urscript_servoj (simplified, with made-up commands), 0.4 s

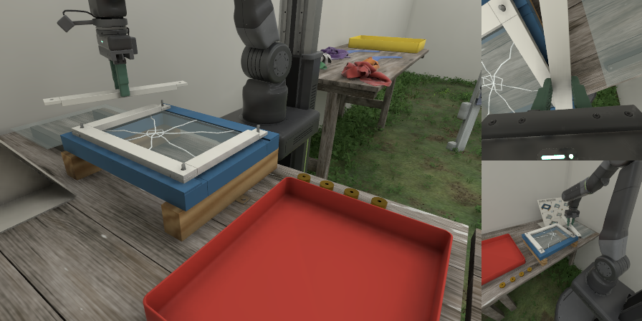R joints 10 26 91 0 63 10, 481 -143 151, 0 0 -100, -34 -94 0, 29. Torso joints 413. Base. Camera 905 496 336, -73 -51 -46, -58 82 1
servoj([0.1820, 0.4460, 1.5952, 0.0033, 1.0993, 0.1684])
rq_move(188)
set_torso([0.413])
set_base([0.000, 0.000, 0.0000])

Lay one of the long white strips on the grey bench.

servoj([0.2740, 0.6097, 1.5444, -0.0034, 0.9878, -0.2573])
rq_move(255)
set_base([0.000, 0.000, 0.0001])
